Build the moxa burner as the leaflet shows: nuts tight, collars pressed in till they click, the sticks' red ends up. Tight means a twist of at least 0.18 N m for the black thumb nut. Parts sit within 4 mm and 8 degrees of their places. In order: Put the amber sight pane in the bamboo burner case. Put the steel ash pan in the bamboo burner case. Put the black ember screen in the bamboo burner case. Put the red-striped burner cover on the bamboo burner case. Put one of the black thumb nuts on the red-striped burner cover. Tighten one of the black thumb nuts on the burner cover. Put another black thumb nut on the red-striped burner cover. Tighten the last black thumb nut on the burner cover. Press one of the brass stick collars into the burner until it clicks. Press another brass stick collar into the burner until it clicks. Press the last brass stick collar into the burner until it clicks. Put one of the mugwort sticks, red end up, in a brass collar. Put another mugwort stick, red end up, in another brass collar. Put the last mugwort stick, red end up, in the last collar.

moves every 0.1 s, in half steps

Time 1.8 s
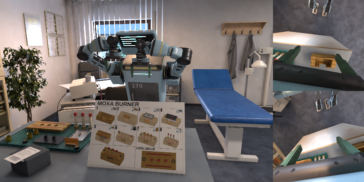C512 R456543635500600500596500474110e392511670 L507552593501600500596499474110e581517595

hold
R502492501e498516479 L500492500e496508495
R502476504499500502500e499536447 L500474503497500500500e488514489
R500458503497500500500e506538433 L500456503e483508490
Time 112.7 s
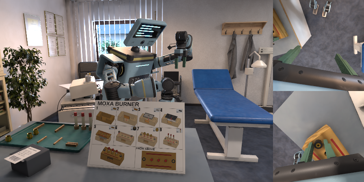C512 R543606527501600500454500411033e466562531 L578539611500600500562500578110e604517675

R500500500500398500500
R500500500500398500500
R500500500500398500500
R500500500500398500500
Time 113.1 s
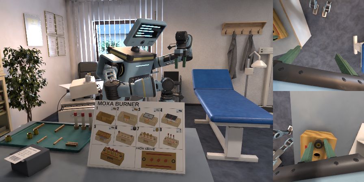C512 R543606527501600500529499404033e465560531 L578539611500600500562500578110e604517675

R500500500500398500500
R500500500500398500500
R500500500500398500500
R500500500500398500500
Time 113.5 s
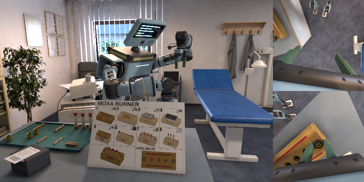C512 R543606527501600500588499452033e465558530 L578539611500600500562500578110e604517675

R500500500500398500500
R500500500499398502500
R500500500499412502485
R500500500500482500500
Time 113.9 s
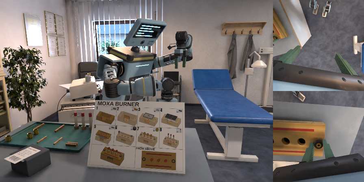C512 R543606527501600499599499515025e465557530 L578539611500600500562500578110e604517675

R500500500500560500500
R500500500500596500500
R500500500501604498500
R500500500501604498491
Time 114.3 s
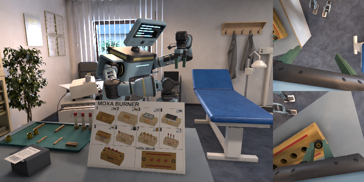C512 R543606527501600500585499448025e465558530 L578539611500600500562500578110e604517675

R500500500500602500500
R500500500500602500500e500502500
R500500500500602500500
R500500500500602500500
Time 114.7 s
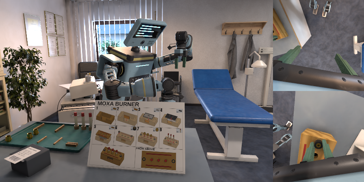C512 R543606527500600500524500403025e466559530 L578539611500600500562500578110e604517675

R500500500500602500500
R500500500500604500500
R500500500500604500500
R500500500500602500500
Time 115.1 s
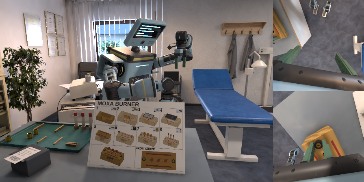C512 R543606527500600500449500414025e466562531 L578539611500600500562500578110e604517675

R500500500498602499500
R500500500498602499500
R500500500500602500500
R500500500500602500500
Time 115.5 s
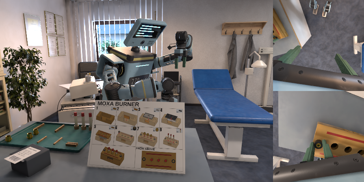C512 R543606527500600500403500475025e466564532 L578539611500600500562500578110e604517675

R500500500500602500500
R500500500500602500500
R500500500500604500500
R500500500500604500500
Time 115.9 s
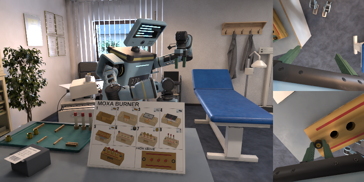C512 R543606527500600500414500550025e467567533 L578539611500600500562500578110e604517675

R500500500500602500500
R500500500500602500500
R500500500500596500500
R500500500500558500500
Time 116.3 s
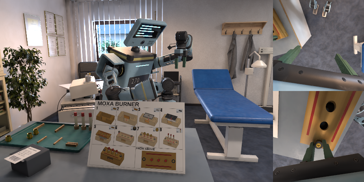C512 R543606527500600500467500594025e468570534 L578539611500600500562500578110e604517675

R500500500500520500500
hold
hold
R500500500500458500510
